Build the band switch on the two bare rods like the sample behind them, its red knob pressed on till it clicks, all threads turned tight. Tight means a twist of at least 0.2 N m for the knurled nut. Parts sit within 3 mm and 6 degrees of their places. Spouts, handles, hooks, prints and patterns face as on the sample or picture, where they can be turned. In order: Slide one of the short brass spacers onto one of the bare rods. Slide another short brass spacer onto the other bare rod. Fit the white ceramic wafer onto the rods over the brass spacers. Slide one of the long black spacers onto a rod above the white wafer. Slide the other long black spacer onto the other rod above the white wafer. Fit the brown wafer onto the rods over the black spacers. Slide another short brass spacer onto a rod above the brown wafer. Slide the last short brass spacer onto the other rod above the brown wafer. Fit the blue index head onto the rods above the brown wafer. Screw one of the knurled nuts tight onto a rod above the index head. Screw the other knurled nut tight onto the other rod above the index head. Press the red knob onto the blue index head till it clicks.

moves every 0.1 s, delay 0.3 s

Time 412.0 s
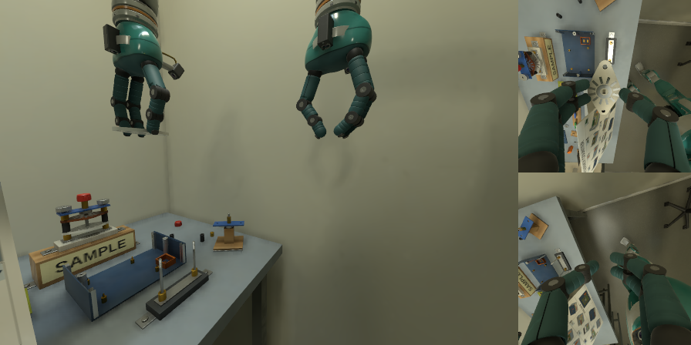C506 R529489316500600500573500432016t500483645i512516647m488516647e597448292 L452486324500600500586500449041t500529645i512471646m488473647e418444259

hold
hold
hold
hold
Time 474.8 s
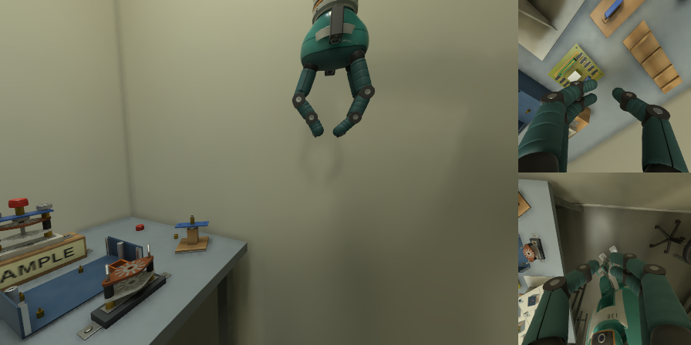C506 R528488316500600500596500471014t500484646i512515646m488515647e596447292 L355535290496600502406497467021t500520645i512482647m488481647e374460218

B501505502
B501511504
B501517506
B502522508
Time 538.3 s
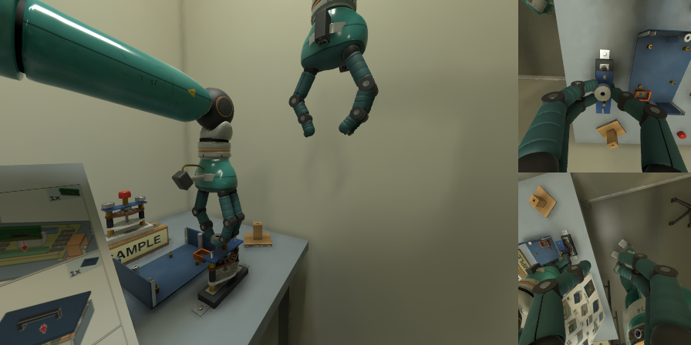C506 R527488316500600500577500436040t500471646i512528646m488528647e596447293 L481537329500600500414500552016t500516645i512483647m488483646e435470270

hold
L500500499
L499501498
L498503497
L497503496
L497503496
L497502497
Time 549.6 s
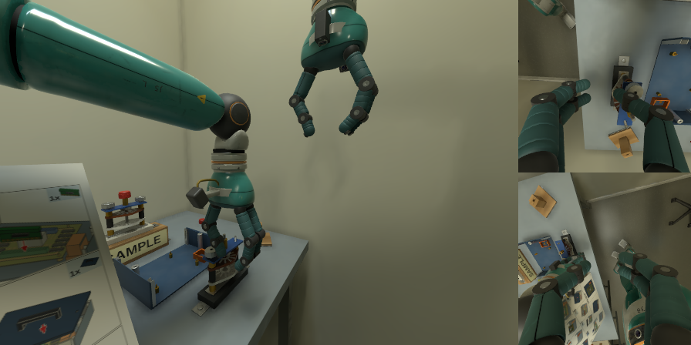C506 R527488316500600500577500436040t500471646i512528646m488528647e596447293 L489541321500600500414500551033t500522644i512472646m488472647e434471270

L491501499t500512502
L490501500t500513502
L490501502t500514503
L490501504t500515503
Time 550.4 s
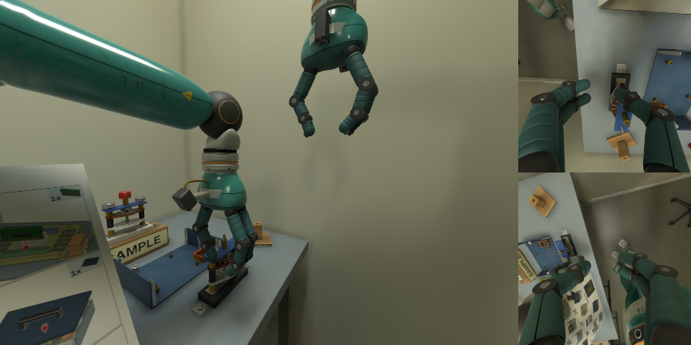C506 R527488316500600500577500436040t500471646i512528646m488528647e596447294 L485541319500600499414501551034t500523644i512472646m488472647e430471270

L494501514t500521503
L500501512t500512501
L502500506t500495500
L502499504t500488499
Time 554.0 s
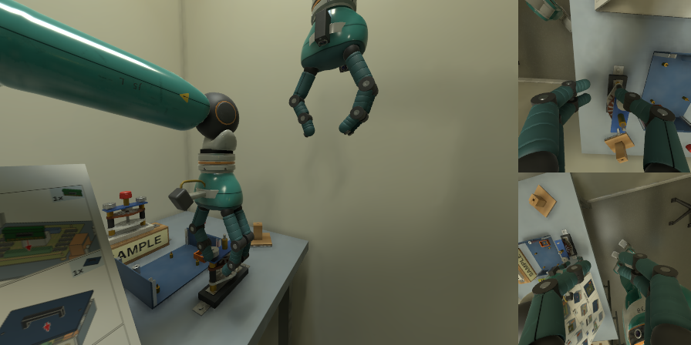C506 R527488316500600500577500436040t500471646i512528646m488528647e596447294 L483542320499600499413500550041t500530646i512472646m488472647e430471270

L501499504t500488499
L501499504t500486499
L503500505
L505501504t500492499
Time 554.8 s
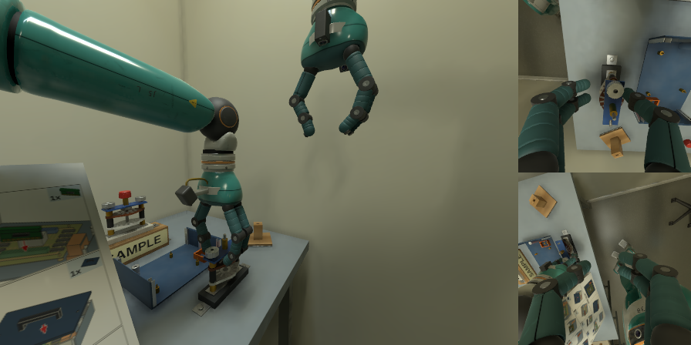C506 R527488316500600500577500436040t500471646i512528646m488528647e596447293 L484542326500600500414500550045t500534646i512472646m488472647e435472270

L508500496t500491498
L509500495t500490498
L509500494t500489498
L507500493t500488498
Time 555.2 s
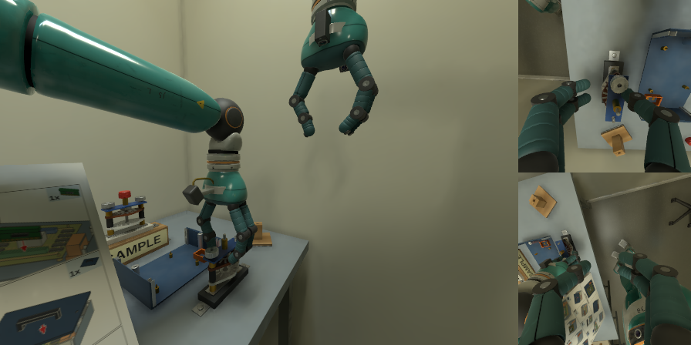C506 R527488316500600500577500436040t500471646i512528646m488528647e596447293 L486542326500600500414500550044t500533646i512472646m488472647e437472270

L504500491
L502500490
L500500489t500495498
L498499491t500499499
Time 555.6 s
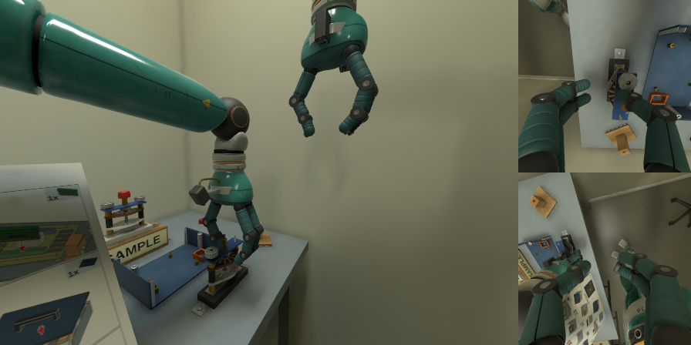C506 R527488316500600500577500436040t500471646i512528646m488528647e596447293 L489542325500600500414500552038t500527645i512472646m488472647e438472270

L497500494t500503500
L498501495t500505501
L497501495t500507502
L496500495t500508502
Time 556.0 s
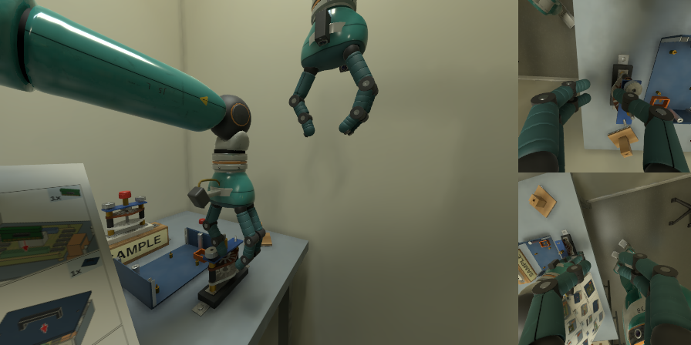C506 R527488316500600500577500436040t500471646i512528646m488528647e596447293 L489542322500600500414500551032t500521643i512472646m488472647e436472271

L494500496t500509502
L493501498t500510502
L492501500t500511502
L491501500t500512503
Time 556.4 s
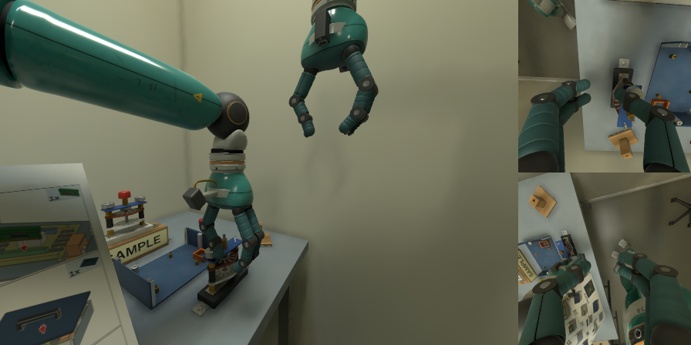C506 R527488316500600500577500436040t500471646i512528646m488528647e596447293 L488541320500600500414500551034t500523644i512472646m488472647e433471270

L490501501t500513503
L490501503t500515503
L490501506t500516503
L491501509t500517503
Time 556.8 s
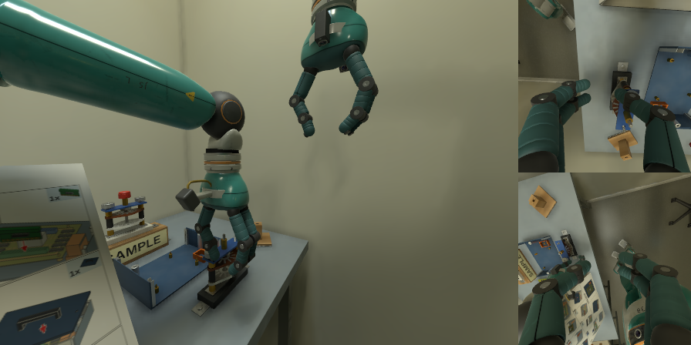C506 R527488316500600500577500436040t500471646i512528646m488528647e596447293 L486541319500600499414501551034t500523644i512472646m488472647e431471270

L492501511t500518503
L493502512t500519503
L497502512t500516502
L501501508t500503500
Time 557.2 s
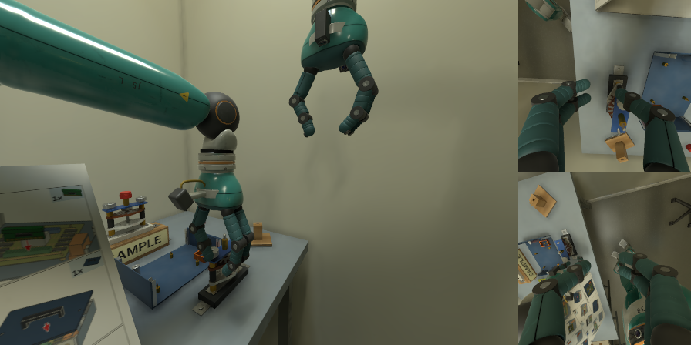C506 R527488316500600500577500436040t500471646i512528646m488528647e596447294 L483541319500600499413500550038t500527645i512472646m488472647e430471270

L502499506t500491499
L501499505t500488498
L501500505
L504500504t500492499
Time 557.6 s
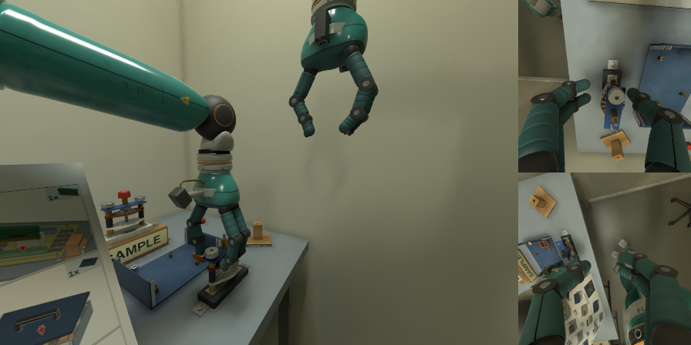C506 R527488316500600500577500436040t500471646i512528646m488528647e596447293 L483542323500600499414500550051t500540647i512472646m488472647e431471270

L506500504t500492499
L507500503t500492499
L508500502t500491498
L508500500
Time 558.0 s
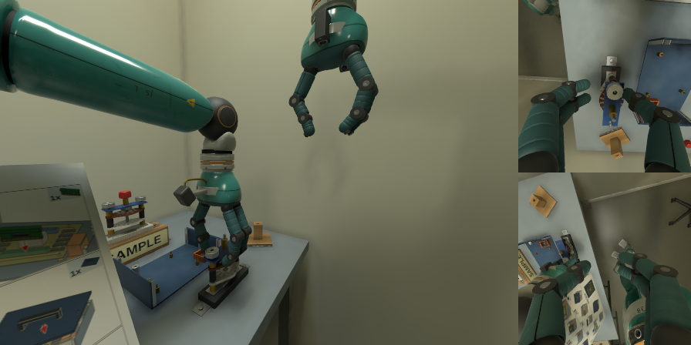C506 R527488316500600500577500436040t500471646i512528646m488528647e596447293 L483542325500600500414500550045t500534646i512472646m488472647e434472270

L508500498t500490498
L509499497t500490498
L510499496t500489498
L509500494t500488498
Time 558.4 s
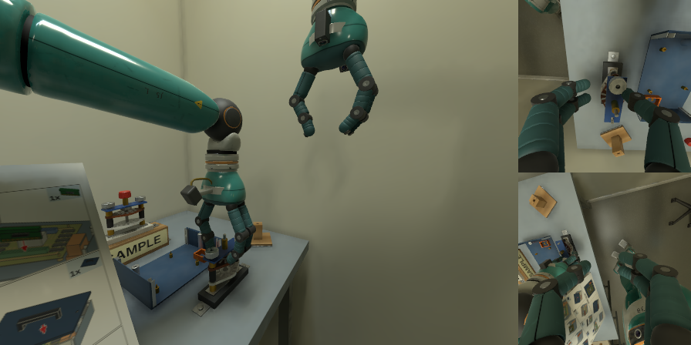C506 R527488316500600500577500436040t500471646i512528646m488528647e596447293 L485542326500600500414500550044t500533646i512472646m488472647e436472270

L507500492
L504500490t500489498
L501500491t500493498
L499500490t500495498
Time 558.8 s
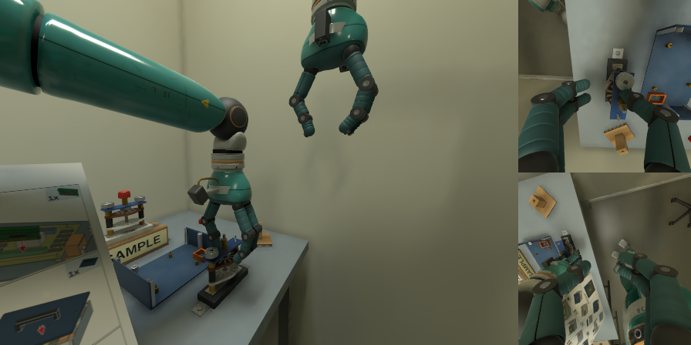C506 R527488316500600500577500436040t500471646i512528646m488528647e596447293 L488542325500600500414500551038t500527645i512472646m488472647e438472270

L499500492t500500499
L498500494t500503501
L498500495t500505502
L497500495t500507502
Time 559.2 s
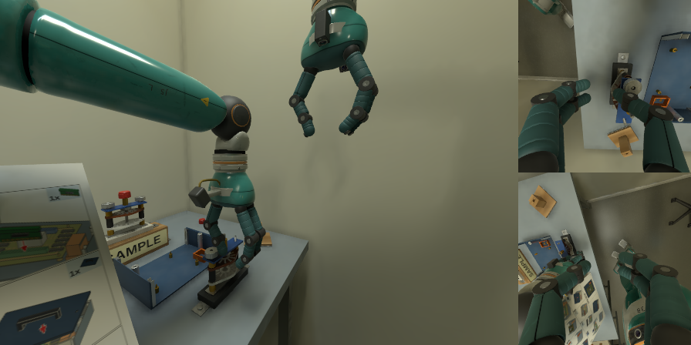C506 R527488316500600500577500436040t500471646i512528646m488528647e596447293 L489542322500600500414500551031t500520643i512472646m488472647e436472271

L496500495t500508502
L494501496t500509502
L493501498t500510502
L492501500t500511502
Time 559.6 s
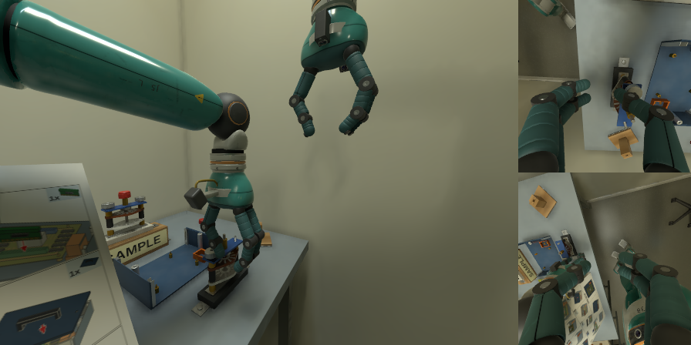C506 R527488316500600500577500436040t500471646i512528646m488528647e596447293 L488541320500600500414500551034t500523644i512472646m488472647e433471270

L491501500t500512502
L490501501t500514502
L490501504t500515503
L491501507t500517503
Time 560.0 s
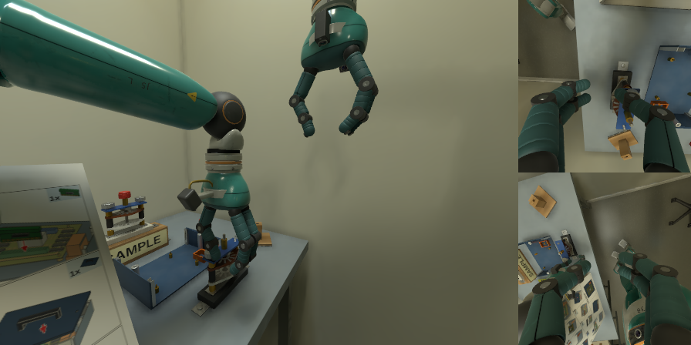C506 R527488316500600500577500436040t500471646i512528646m488528647e596447293 L487541319500600499414501551034t500523644i512472646m488472647e431471270

L492501509t500518503
L493501511t500518502
L493501512t500519502
L496501513
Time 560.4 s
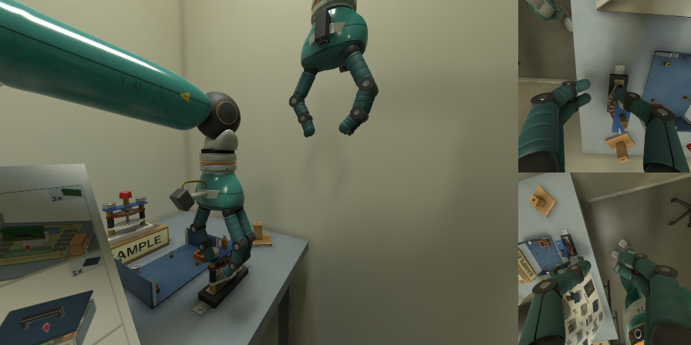C506 R527488316500600500577500436040t500471646i512528646m488528647e596447294 L484542319500600499414501550035t500524645i512472646m488472647e430471270

L497501515t500517502
L502502511
L502501506t500493500
L500499504t500488499
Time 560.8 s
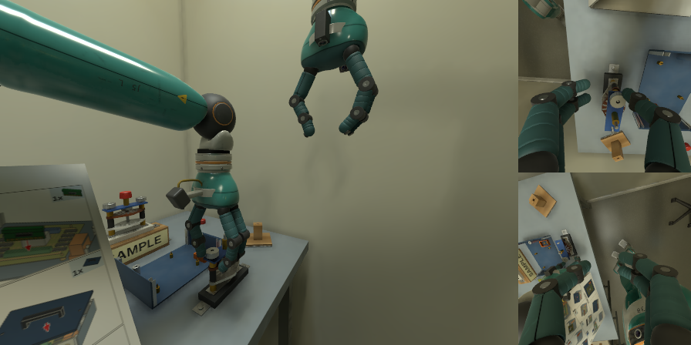C506 R527488316500600500577500436040t500471646i512528646m488528647e596447293 L482541322500600500413500550052t500541647i512472646m488472647e431471270

L497499503t500488499
L495500503t500492499
L495500503t500494499
L495500503
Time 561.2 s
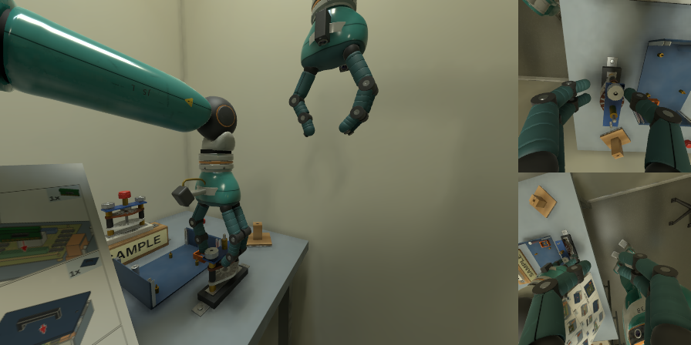C506 R527488316500600500577500436040t500471646i512528646m488528647e596447293 L482542324500600500414500551045t500534646i512472646m488472647e432472270

L495500503t500499500
L495500503
L496500503
hold
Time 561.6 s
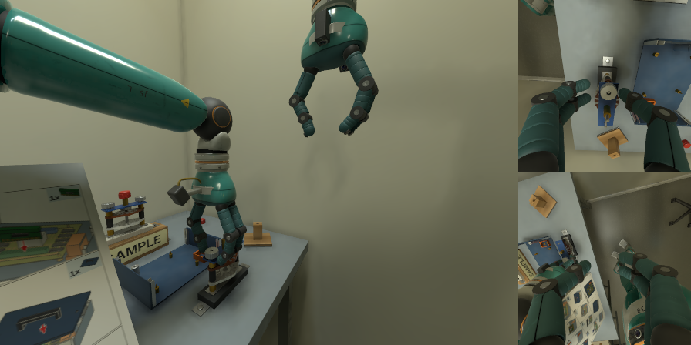C506 R527488316500600500577500436040t500471646i512528646m488528647e596447293 L480542326500600500414500551040t500528645i512472646m488472647e432472270

hold
hold
L500501499500488500500t500495500i500505500m500505500
L500501499501476500500
L500501500501470500500t500495500m500505500
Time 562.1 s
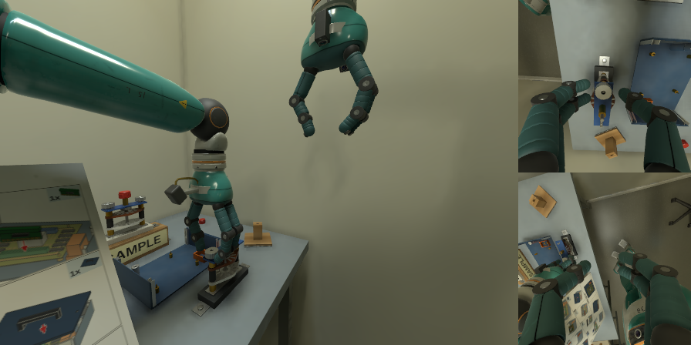C506 R527488316500600500577500436040t500471646i512528646m488528647e596447293 L479542326500600500414500550040t500529646i512472646m488472647e432472270

L500500500500467500500t500496500i500505500m500505500
L500500500500466500500i500501500m500501500
L500500500500468500500t500494498i500504499m500504499
L500501500500480500500t500498500i500501500m500501500
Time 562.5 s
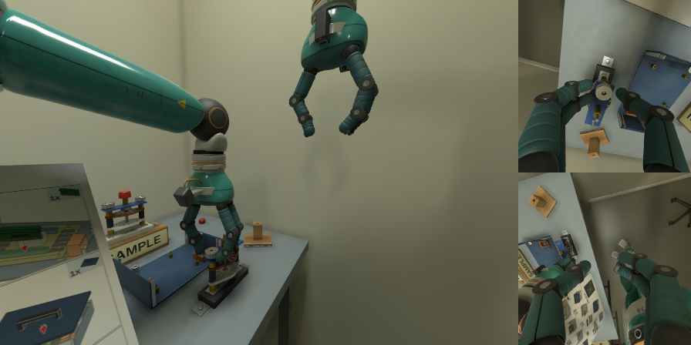C506 R527488316500600500577500436040t500471646i512528646m488528647e596447293 L479542326500600500401500517030t500524646i512476646m488477647e431472270

Lt500496499i500503500m500503500
L500500500500499500500t500500501i500499500m500500501
Lt500502500i500501500
Lt500501500i500503500m500504500
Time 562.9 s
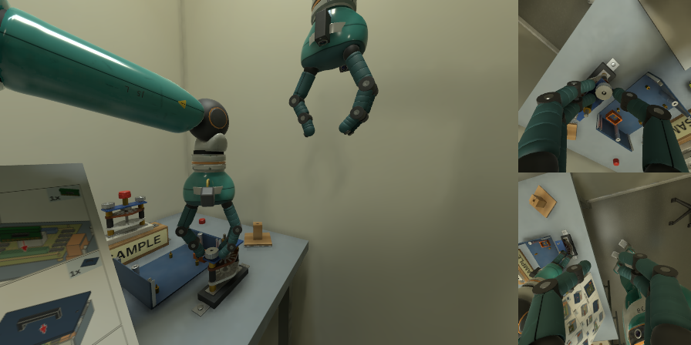C506 R527488316500600500577500436040t500471646i512528646m488528647e596447293 L479542326500600500402500480024t500520645i512479646m488480646e431471270

L500500499t500501500m500506499
L500500499500501500500i500504500
L500500500500502500500i500504500m500505500
L500500500500504500500i500504500m500499500
L500500500500508500500i500504500m500499500
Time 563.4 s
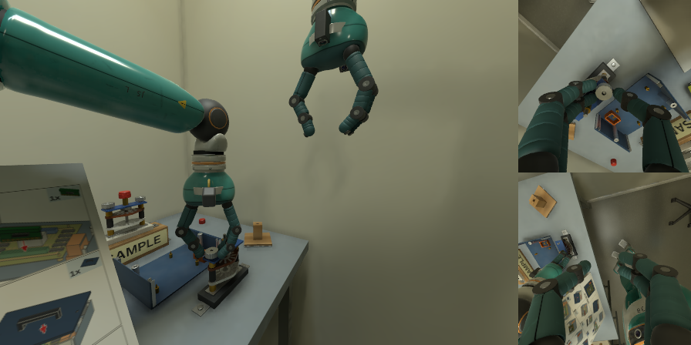C506 R527488316500600500577500436040t500471646i512528646m488528647e596447293 L479542326500600500402500480021t500521645i512482646m488483647e431471270

L500500500500514500500t500494498i500503499m500505498
L500500500500524500500t500482493i500512495m500515494
L499500500500533500500t500480492i500514494m500517494
L500500500500538500500t500480491i500515493m500517493
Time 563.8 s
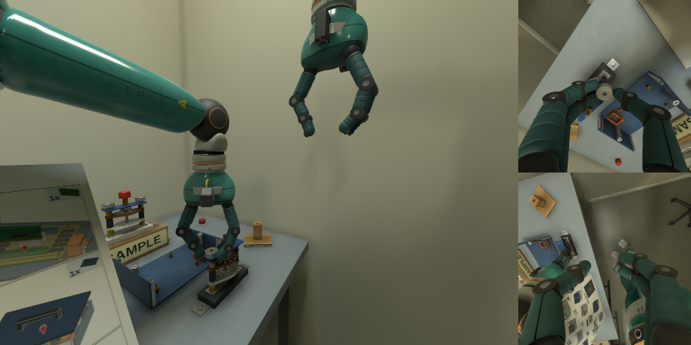C506 R527488316500600500577500436040t500471646i512528646m488528647e596447293 L479542326500600500401500489020t500521645i512484647m488483647e431471270

L500500500499539500500t500478490i500518492m500518492
L500500500499539500500t500475487i500521490m500519491
L500500500500539500500t500473485i500523489m500522490
L500500500500539500500t500471484i500524488m500523489
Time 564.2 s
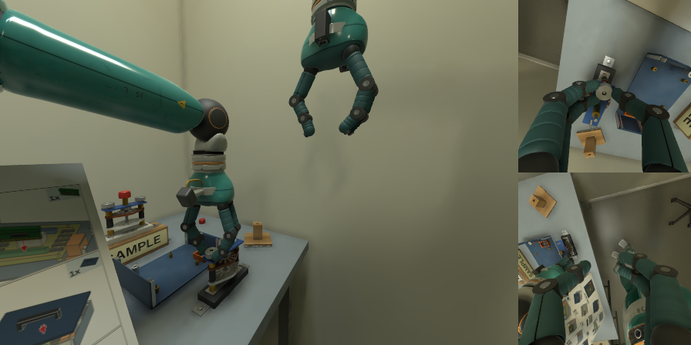C506 R527488316500600500577500436040t500471646i512528646m488528647e596447293 L479542326500600500407500538015t500518644i512485646m488487646e431472269

L500500500500537501500m500521490
L499499499500528501500i500525488m500517491
L497499499500518500500i500527487m500514493
L496499499500514500500i500528487m500510495
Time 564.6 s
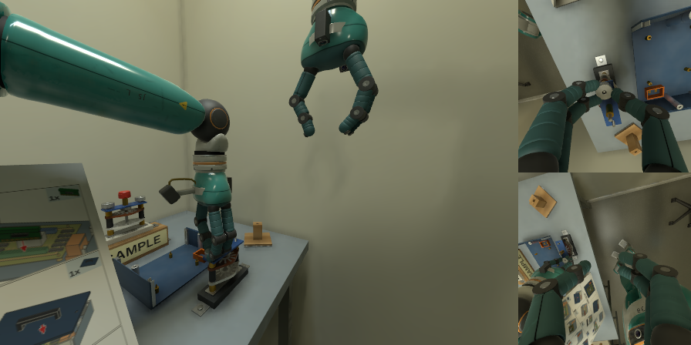C506 R527488316500600500577500436040t500471646i512528646m488528647e596447293 L480542327500600500443500582012t500517644i512484646m488491645e432473270

L496499499500513501500
L496500499500513501500t500473485i500530485m500508496
L496500499500513500500
L496500499500513500500i500531484m500501500
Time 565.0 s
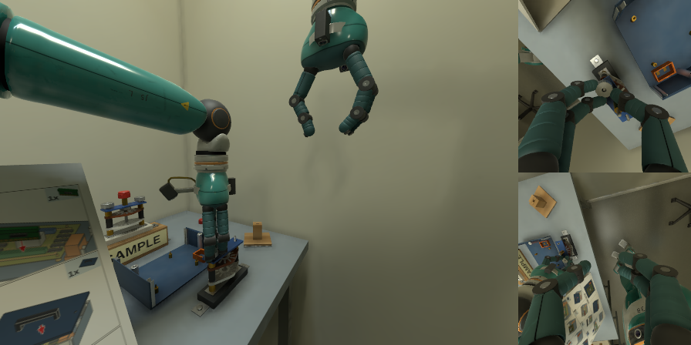C506 R527488316500600500577500436040t500471646i512528646m488528647e596447293 L480542327501600500469500595009t500516644i512483646m488497643e432473270

L496500499500513501500
L496500499500513501500
L496500499500513501500i500532483m500498501
L496500499500512500500
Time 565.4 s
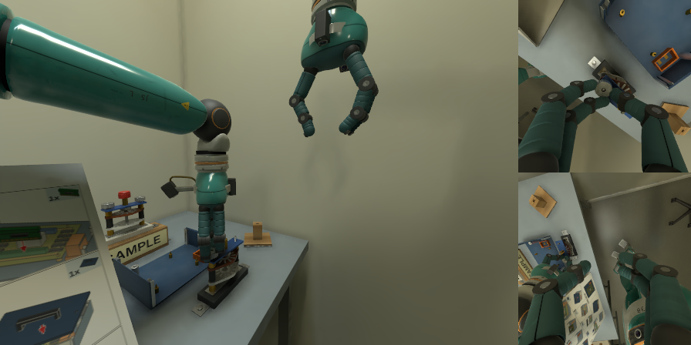C506 R527488316500600500577500436040t500471646i512528646m488528647e596447293 L480542327501600500488500599007t500515643i512482647m488500641e432474270

L496501499500511500500i500534482m500497502
L496501499500507501500
Lt500478488i500536481
Lt500480490i500530487m500511494
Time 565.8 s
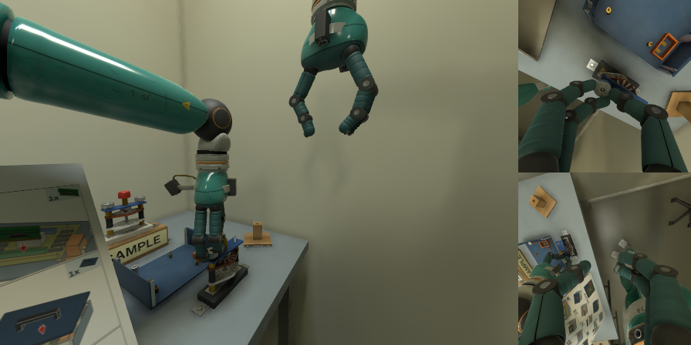C506 R527488316500600500577500436040t500471646i512528646m488528647e596447293 L480542327501600500507500600005t500513642i512481647m488501641e432474270

hold
L499500500500500500500
hold
Lt500479488i500532485m500509494
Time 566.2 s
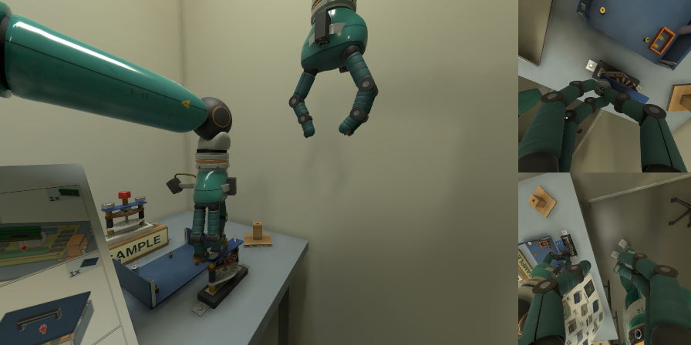C506 R527488316500600500577500436040t500471646i512528646m488528647e596447293 L481541327500600501511499599000t500508640i512481647m488502641e432473270

hold
L500500500500500500500
hold
hold
hold
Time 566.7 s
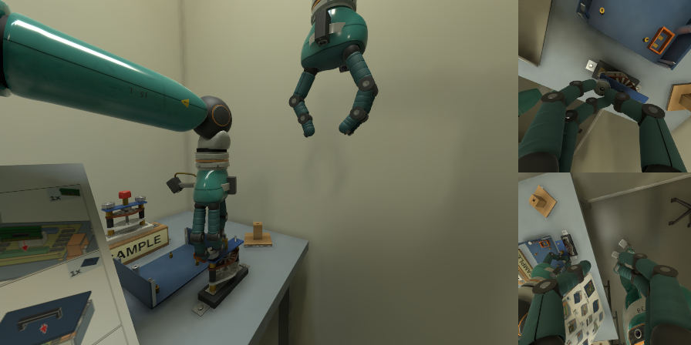C506 R527488316500600500577500436040t500471646i512528646m488528647e596447293 L481541327501600501511499599000t500508641i512481648m488503641e432473270

Lt500480489i500531487m500508495
L498502499499499501500t500491495i500515495m500503498
L496503499498498501500t500501500i500501500m500499500
L496504499498496501500t500503500i500498500m500497501
L496504499499492501500t500504500i500497499m500496500
L496504499500482501500t500505500i500496499m500494500
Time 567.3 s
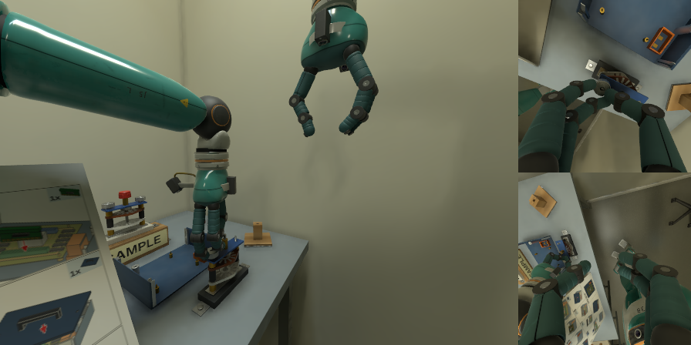C506 R527488316500600500577500436040t500471646i512528646m488528647e596447293 L481541327501600501510499599000t500509641i512480648m488502641e432473270

L496503500500471501500t500505501m500494501
L496503500500459500500t500505502i500499500m500494502
L496503499500451500500m500495502
L495503498499448501500t500504502m500496502
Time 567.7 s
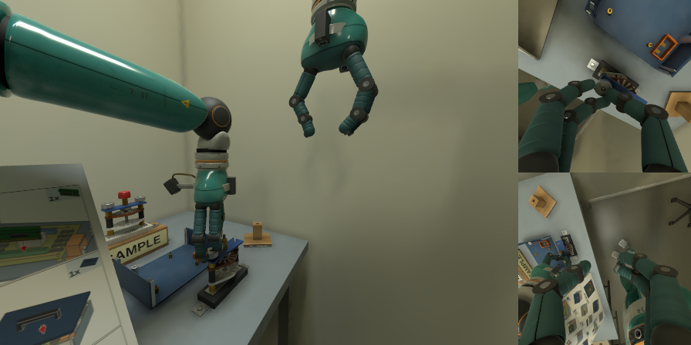C506 R527488316500600500577500436040t500471646i512528646m488528647e596447293 L480541327500600501491500600005t500511639i512477647m488500640e432473270

L495503498499447501500t500503502
L496504498500446501500t500502502m500499501
L496504497500447500500m500502500
L497504497499447500500t500500501m500504499
